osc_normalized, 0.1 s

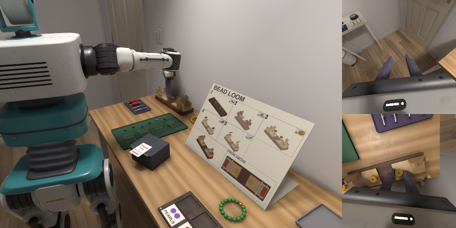R 493 -556 53, 0 0 -100, 100 -7 0, 35. L 516 262 314, 69 -14 -71, -20 -98 0, 46. Camera -737 -292 586, 86 -19 -47, -23 -97 -2

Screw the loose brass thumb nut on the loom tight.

[0.000, 0.000, 0.000, 0.000, 0.000, 0.000, 0.78, 0.000, 0.000, 0.000, 0.000, 0.000, 0.000, 0.28]
